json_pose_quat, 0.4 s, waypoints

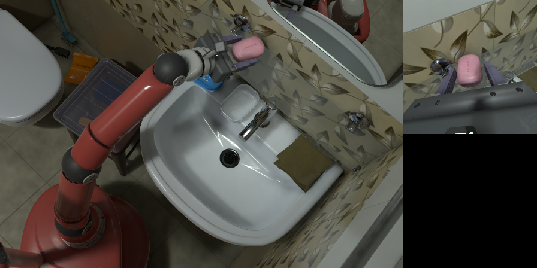R 404 -495 1112, 41 -85 -33, -90 -44 -1, 64. Camera -131 -268 2046, 32 -11 -94, -4 -99 10
{"arm": {"position": [0.404, -0.495, 1.112], "rotation": [0.307, 0.689, -0.434, 0.493], "gripper": 0.064}}

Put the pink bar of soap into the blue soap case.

{"arm": {"rotation": [0.308, 0.690, -0.433, 0.491], "gripper": 0.056}}
